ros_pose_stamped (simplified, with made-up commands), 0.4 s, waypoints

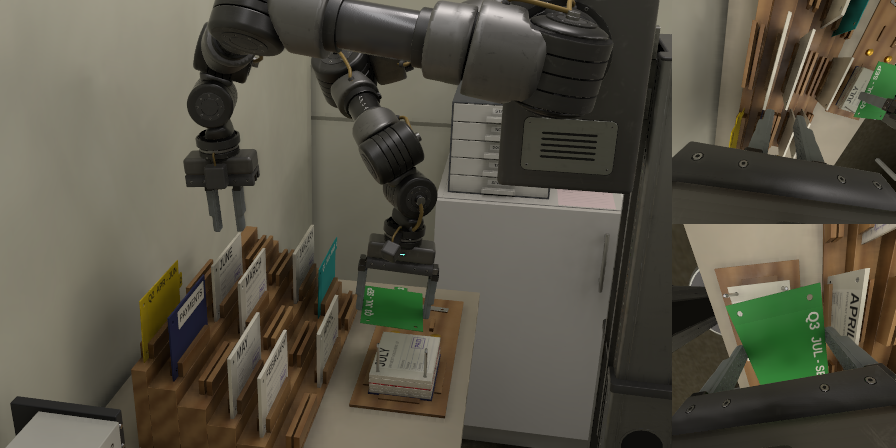R 296 -9 137, 10 5 -99, 99 13 10, 104. L 564 51 291, -7 -4 -100, -99 -9 7, 28. Base. Camera 101 1290 830, 21 -90 -38, -98 -22 0
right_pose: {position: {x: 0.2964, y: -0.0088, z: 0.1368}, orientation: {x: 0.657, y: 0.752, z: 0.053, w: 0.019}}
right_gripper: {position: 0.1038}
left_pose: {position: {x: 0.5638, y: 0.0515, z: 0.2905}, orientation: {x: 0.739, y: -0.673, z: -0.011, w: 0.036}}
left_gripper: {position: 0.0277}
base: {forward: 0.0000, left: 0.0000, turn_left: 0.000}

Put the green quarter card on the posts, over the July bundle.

right_pose: {position: {x: 0.2698, y: -0.0101, z: 0.1160}, orientation: {x: 0.703, y: 0.711, z: 0.003, w: 0.002}}
right_gripper: {position: 0.0957}
left_pose: {position: {x: 0.5879, y: 0.0526, z: 0.2460}, orientation: {x: 0.715, y: -0.699, z: 0.002, w: 0.001}}
